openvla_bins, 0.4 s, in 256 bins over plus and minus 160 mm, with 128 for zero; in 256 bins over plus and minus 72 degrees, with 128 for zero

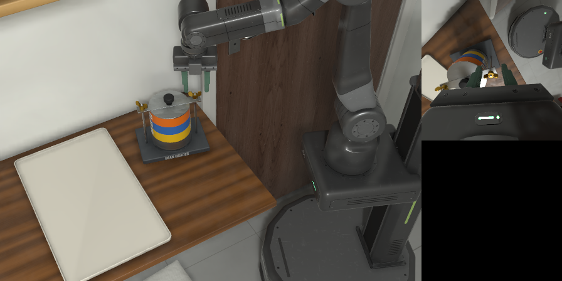R -38 -143 1469, 1 69 73, 100 -1 0, 44. Base. Camera 1140, -1 -69 -73

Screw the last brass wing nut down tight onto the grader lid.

155 128 127 128 128 128 102 128 128 128
